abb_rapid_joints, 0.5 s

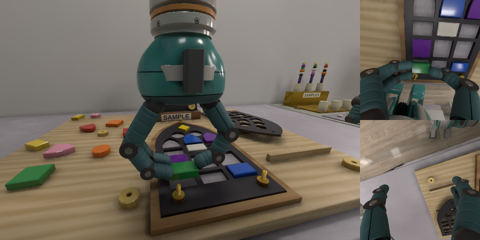R joints 135 100 -108 132 -76 78 145, 375 -300 931, 0 0 -100, 0 100 0, 126, tips 0 -75 146, 12 74 147, -12 74 147. L joints 133 41 -102 124 -80 61 29, 340 10 865, 0 0 -100, 27 -96 0, 28, tips 0 25 130, 12 -21 131, -12 -21 131. Torso joints 408. Base. Camera 192 5 980, 95 5 -31, 6 -100 0
T_ROB_R: MoveAbsJ [134.6,99.6,-108.2,131.8,-76.3,77.8,144.8], vmax, fine, tool0;
T_ROB_R: g_MoveTo 126.1;
T_ROB_R: Set_thumb [0.0,-74.9,145.6];
T_ROB_R: Set_index [11.5,73.6,146.7];
T_ROB_R: Set_middle [-11.5,73.6,146.7];
T_ROB_L: MoveAbsJ [133.2,41.4,-102.5,123.8,-79.7,61.1,29.3], vmax, fine, tool0;
T_ROB_L: g_MoveTo 28.4;
T_ROB_L: Set_thumb [0.0,24.6,130.0];
T_ROB_L: Set_index [11.5,-20.9,130.8];
T_ROB_L: Set_middle [-11.5,-20.9,130.8];
Set_torso [407.8];
Set_base [0.0,0.0,0.0];

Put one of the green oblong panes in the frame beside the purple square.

T_ROB_R: MoveAbsJ [134.5,99.6,-108.2,131.8,-76.4,77.8,144.8], vmax, fine, tool0;
T_ROB_L: MoveAbsJ [132.6,40.7,-103.2,124.2,-81.7,60.4,30.7], vmax, fine, tool0;
T_ROB_L: g_MoveTo 13.7;
T_ROB_L: Set_thumb [0.0,17.6,126.9];
T_ROB_L: Set_index [11.5,-15.9,128.8];
T_ROB_L: Set_middle [-11.5,-15.0,128.7];
Set_base [-0.1,-0.2,0.0];
